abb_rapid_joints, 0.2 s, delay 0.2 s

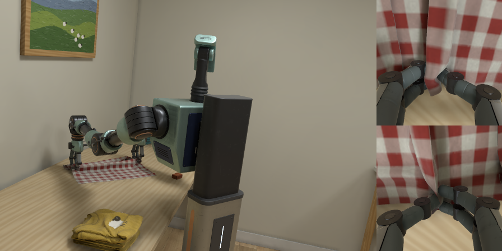R joints 58 -9 41 -5 -98 9, 672 -144 34, 0 0 -100, 100 -3 1, 0, tips 0 -6 143, 12 6 144, -12 6 144. L joints 56 -2 44 -1 -99 0, 673 215 26, 1 0 -100, -100 4 -1, 0, tips 0 5 142, 12 -7 144, -12 -8 145. Torso joints 647. Base. Camera -962 892 646, 75 -63 -19, -62 -77 12
T_ROB_R: MoveAbsJ [57.5,-9.4,41.1,-5.4,-98.5,9.0], vmax, fine, tool0;
T_ROB_R: g_MoveTo 0.0;
T_ROB_R: Set_thumb [0.0,-6.3,142.7];
T_ROB_R: Set_index [11.5,6.4,144.3];
T_ROB_R: Set_middle [-11.5,5.9,143.8];
T_ROB_L: MoveAbsJ [55.6,-2.3,44.0,-1.2,-98.9,-0.4], vmax, fine, tool0;
T_ROB_L: g_MoveTo 0.0;
T_ROB_L: Set_thumb [0.0,5.0,141.9];
T_ROB_L: Set_index [11.5,-6.8,144.4];
T_ROB_L: Set_middle [-11.5,-8.1,144.6];
Set_torso [647.0];
Set_base [0.0,0.0,0.0];

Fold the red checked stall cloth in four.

T_ROB_R: MoveAbsJ [58.2,-9.6,44.3,-5.4,-102.3,8.9], vmax, fine, tool0;
T_ROB_R: Set_thumb [0.0,12.3,131.7];
T_ROB_R: Set_index [11.5,-8.2,137.2];
T_ROB_R: Set_middle [-11.5,-8.6,136.9];
T_ROB_L: MoveAbsJ [58.1,-2.3,42.1,-1.1,-99.5,-0.3], vmax, fine, tool0;
T_ROB_L: Set_thumb [0.0,-11.4,132.6];
T_ROB_L: Set_index [11.5,8.2,137.4];
T_ROB_L: Set_middle [-11.5,7.8,137.5];
Set_base [0.0,0.1,0.0];
